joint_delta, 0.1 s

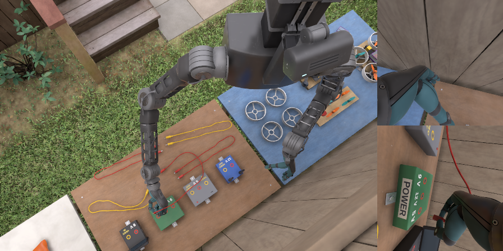R joints 2 44 -21 69 -6 13 -21, 579 -487 104, 78 -44 -45, 50 86 4, 0, tips 18 35 106, 19 56 108, 6 46 62, -10 43 55. L joints -9 23 -33 124 -4 -82 116, 396 107 174, 25 -57 -78, -44 -78 44, 96, tips 15 12 123, 21 -106 124, 4 -106 125, -13 -107 122. Torso joints 546. Base. Camera 545 -295 1530, -28 -1 -96, 2 100 -2

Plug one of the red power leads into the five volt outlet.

R545476477451491511499499t501514492i503486491m500500500r500500500 L500500500500501500500500
